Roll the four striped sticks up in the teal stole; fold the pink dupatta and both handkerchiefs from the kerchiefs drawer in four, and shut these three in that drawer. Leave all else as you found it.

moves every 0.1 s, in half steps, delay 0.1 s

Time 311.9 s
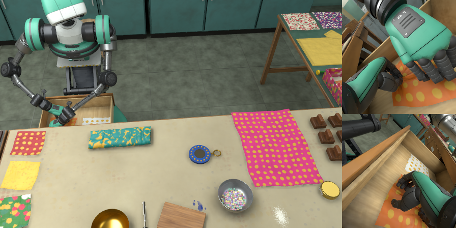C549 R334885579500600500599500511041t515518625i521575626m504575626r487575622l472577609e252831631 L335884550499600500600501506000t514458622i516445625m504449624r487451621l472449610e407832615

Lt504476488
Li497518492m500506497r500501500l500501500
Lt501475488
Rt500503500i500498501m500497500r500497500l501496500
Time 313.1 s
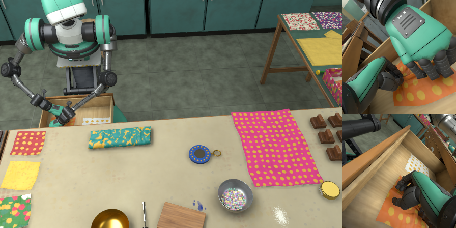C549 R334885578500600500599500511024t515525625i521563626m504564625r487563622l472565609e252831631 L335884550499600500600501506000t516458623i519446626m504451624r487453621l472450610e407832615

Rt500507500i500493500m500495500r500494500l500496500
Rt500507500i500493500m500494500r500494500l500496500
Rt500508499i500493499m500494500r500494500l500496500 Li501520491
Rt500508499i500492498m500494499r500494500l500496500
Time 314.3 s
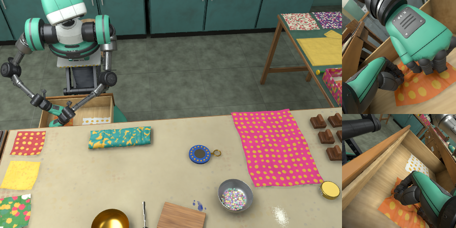C549 R334885578500600500599500511000t515538624i522550626m504550625r487547621l473549609e252831631 L335884549499600500600501506000t518457623i523446626m504453623r487453621l472450610e407831615

Rt504530485
R498504502500500500500
hold
hold
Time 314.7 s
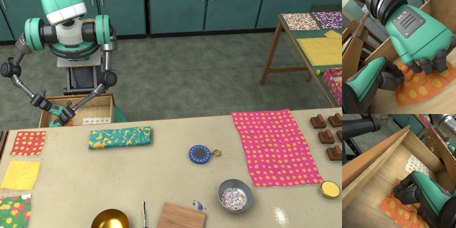C549 R334885578500600500599500511000t515540624i523549625m504550625r487547621l473549609e252831631 L335884549499600500600501506000t518457623i523446626m504453623r487453621l472450610e407831615

R500500500 L502502502
R500494502 L502496502
R498484500 L500486500
R498476500 L500476500
R498472500 L500472500
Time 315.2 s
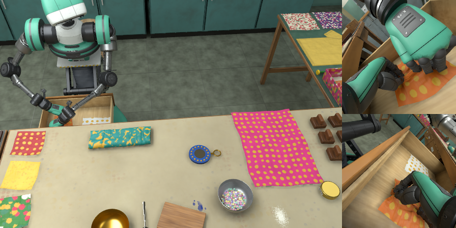C549 R334883579500600500599500511000t515541624i523549625m504550625r487547621l473549609e251830631 L335883549500600500600500506000t518457623i523446626m504453623r487453621l472450610e408832615

R498472500 L498470500
R496470499 L498470498
R496470499 L498472498
R492472499 L494472499
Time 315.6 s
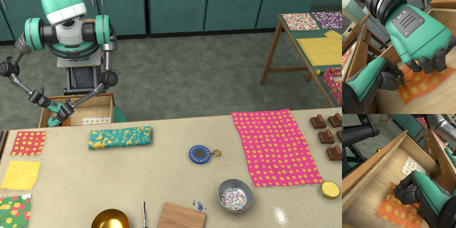C549 R333877578500600500599500511000t515541624i523549625m504550625r487547621l473549609e250829630 L335876549500600500600500506000t518457623i523446626m504453623r487453621l472450610e409831614

R490472500 L492472501500498500500
R488474500 L490474500
R486476500 L488474500500498500500
R484476499 L486474498500496500500
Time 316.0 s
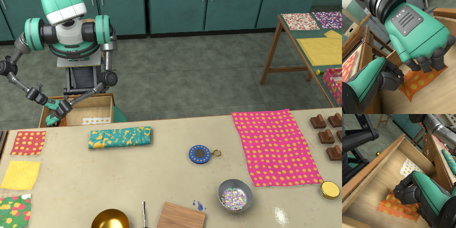C549 R331871578500600500599500511000t515541624i523549625m504550625r487547621l473549609e247826630 L333871549500600500600500507000t518457623i523446626m504453623r487453621l472450610e408829613

R484476499 L486476498
R484478499 L484478501500496500500
R484480501 L486480500
R486486500 L488484500500498500500
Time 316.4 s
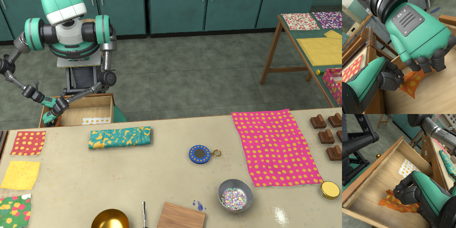C549 R327866578500600500599500511000t515541624i523549625m504550625r487547621l473549609e245823630 L330865549500600500600500510000t518457623i523446626m504454623r487453621l472450610e407828612

R490490500 L492488499500498500500
L496494499
hold
R500500500
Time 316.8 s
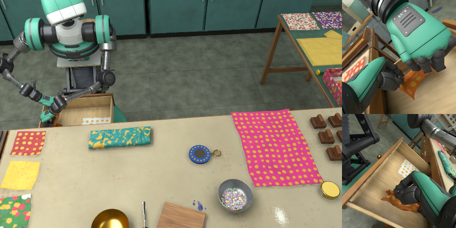C549 R325864578500600500599500511000t515541624i523549625m504550625r487547621l473549609e243822630 L328863549500600500599500511000t518457623i523446626m504454623r487453621l472450610e406827611

hold
hold
hold
hold
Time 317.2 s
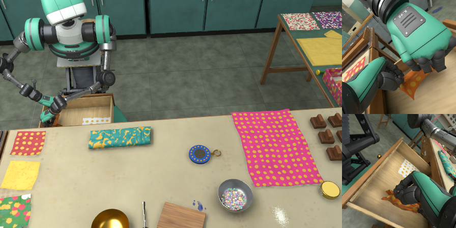C549 R325864578500600500599500511000t515541624i523549625m504550625r487547621l473549609e243822630 L328863549500600500599500511000t518457623i523446626m504454623r487453621l472450610e405827611

hold
hold
hold
R500500500499500504500 L500500500501500504500
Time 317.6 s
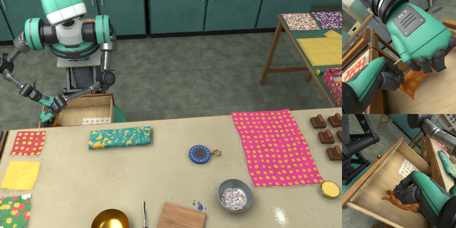C549 R325864578500600500599500511000t515541624i523549625m504550625r487547621l473549609e243822630 L328863549500600500599500511000t518457623i523446626m504454623r487453621l472450610e405827611

R500500500498500511500 L500500500500500510500
R500500500499500518500 L500500502499500516500
R500500500498500523500 L500500502498500523500
R502500502496500525500 L502502500496500527500
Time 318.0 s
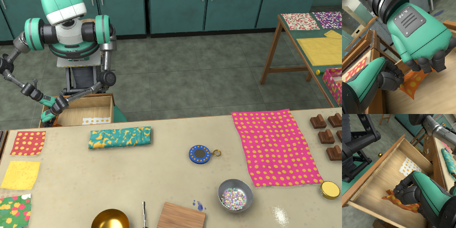C549 R325864578493600499599507511000t515541624i523549625m504550625r487547621l473549609e244822628 L327863549493600500599507511000t518457623i523446626m504454623r487453621l472450610e407829613

R502500502496500527500 L502502502496500527500
R500500500496500529500 L500500502496500527500
R500502502496500529500 L500502500496498529500
R500502502496500529500 L500504500496500529500e513516520
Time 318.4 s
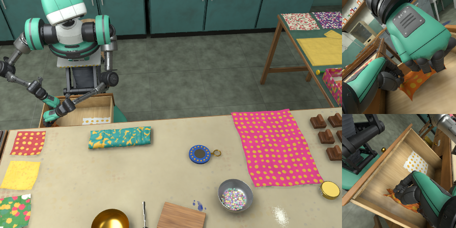C549 R324864578473596497596527511000t515541624i523550625m504550625r487547621l473549609e248823622 L327863549473596497596527510000t518457623i523446626m504453623r487453621l472450610e409834618

R500502502496500529500 L500504502496500529500e519510515
R500502500496500527500 L500502502498500529500
R500502500496500527500 L500504502498500527500
R500502500496500527500 L498502500496500527500
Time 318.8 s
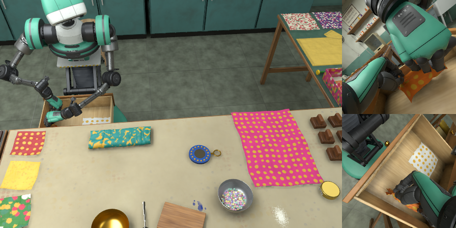C549 R323864578453588495588547510000t514541623i523550625m504550625r487547621l473549609e254824616 L326864549453588495588547510000t518457623i523446626m504453623r487453621l472450610e412837622

R500502502496500525500 L498502500496500525500
R500502502497500519500 L498502502497500519500
R498500500498500512500e512496484 L498502502498500512500
R500500500499498506500 L500502500499500508500
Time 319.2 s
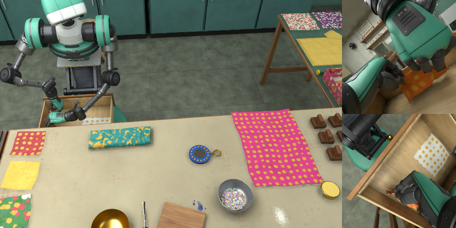C549 R323865578438579493578562508000t514542623i523550626m504550625r487547621l473549609e260825611 L325864549438579493578562509000t518457623i523446626m504453623r487453621l472450610e410840626

hold
R500498500500500500500 L500498500
hold
hold
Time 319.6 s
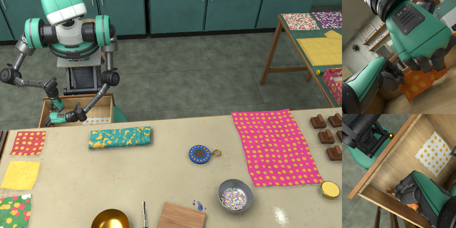C549 R323865578436577493576564509000t514542623i523550626m504550625r487547621l473549609e261825610 L325864549436576493576565508000t518457623i523446626m504453623r487453621l472450610e409840627

hold
hold
hold
R500500500 L500500500
